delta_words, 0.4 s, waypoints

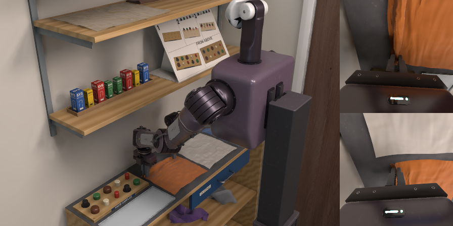R 2 1133 1747, 0 100 1, 77 1 -64, 4. L -131 1133 1592, 0 100 1, 76 1 -65, 9. Base. Camera 1966, -1 45 89, 100 1 0

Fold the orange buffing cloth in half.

R right 3 down 2 near 2 tipaway 0 close 4 L right 2 down 1 near 3 tipaway 0 close 2 B500500500
